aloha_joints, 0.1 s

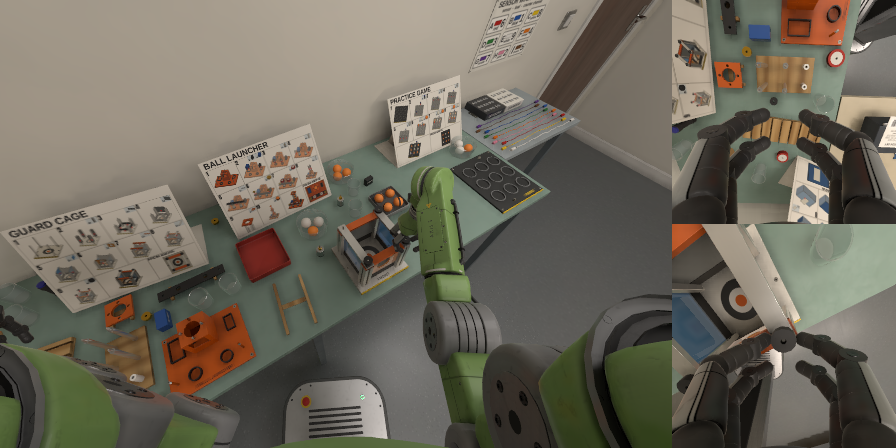R joints 7 -19 84 36 134 128 -142, 497 -245 170, 0 0 -100, 0 -100 0, 25, tips 19 -20 147, 18 21 147, -18 21 147, -18 -21 147. L joints 70 -5 86 36 70 -159 27, 232 617 284, 0 -1 -100, -89 -46 0, 30, tips 18 23 146, 18 -23 147, -18 -23 147, -18 23 146. Torso joints 825. Base. Camera 105 -3 842, 58 -4 -81, -6 -100 0
[1.228, -0.088, 1.496, 0.628, 1.226, -2.782, 0.473, 0.24, 0.018, 0.023, 0.146, 0.018, -0.023, 0.147, -0.018, -0.023, 0.147, -0.018, 0.023, 0.146, 0.115, -0.330, 1.473, 0.635, 2.344, 2.229, -2.481, 0.20, 0.019, -0.020, 0.147, 0.018, 0.021, 0.147, -0.018, 0.021, 0.147, -0.018, -0.021, 0.147, 0.825, 0.000, 0.000, 0.000]

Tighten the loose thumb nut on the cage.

[1.228, -0.089, 1.497, 0.628, 1.226, -2.782, 0.473, 0.24, 0.018, 0.023, 0.146, 0.018, -0.023, 0.147, -0.018, -0.023, 0.147, -0.018, 0.023, 0.146, 0.112, -0.328, 1.468, 0.640, 2.338, 2.236, -2.448, 0.07, 0.019, -0.018, 0.147, 0.018, 0.015, 0.147, -0.018, 0.016, 0.147, -0.018, -0.016, 0.147, 0.825, 0.000, 0.000, 0.000]
